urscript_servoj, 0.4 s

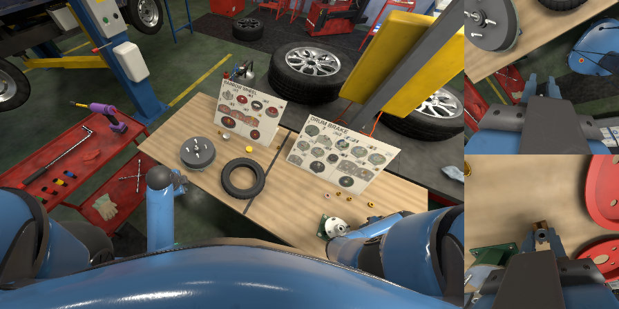R joints 69 15 73 0 -88 -40, 235 -629 27, 0 1 -100, -50 -87 0, 31. L joints 2 -16 141 1 -110 -70, 355 220 219, 26 -1 -97, -90 -36 -23, 23. Torso joints 840. Base. Camera 99 2 892, 53 2 -85, 3 -100 0
servoj([1.2102, 0.2549, 1.2666, -0.0023, -1.5284, -0.6902]) # right
rq_move(172) # right
servoj([0.0314, -0.2815, 2.4538, 0.0185, -1.9144, -1.2223]) # left
rq_move(192) # left
set_torso([0.840])
set_base([0.000, 0.000, 0.0000])

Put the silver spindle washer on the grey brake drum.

servoj([1.1985, 0.2282, 1.3869, 0.0016, -1.6200, -0.6828]) # right
rq_move(199) # right
servoj([0.0342, -0.2818, 2.4538, 0.0197, -1.9141, -1.2244]) # left
set_base([0.000, 0.000, 0.0003])
